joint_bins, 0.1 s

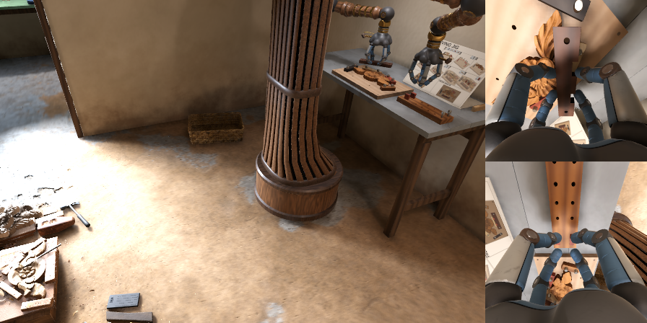R joints 77 87 -122 130 65 -68 -77, 447 -367 142, 0 0 -100, -71 70 0, 33, tips 0 -26 179, 26 0 178, 0 26 179, -26 0 179. L joints 42 56 -103 115 53 -94 -23, 520 61 106, 1 0 -100, 15 99 0, 55, tips 0 38 179, 37 -1 178, 2 -37 177, -37 0 178. Torso joints 464. Base. Camera -1059 -1568 808, 31 75 -58, 93 -37 1

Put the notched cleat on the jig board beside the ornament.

128 128 128 128 128 128 128 43 128 128 128 128 128 128 128 128 128 128 128 128 125 129 123 136 127 128 121 52 128 128 128 128 128 128 128 128 128 128 128 128 128 128 128 128
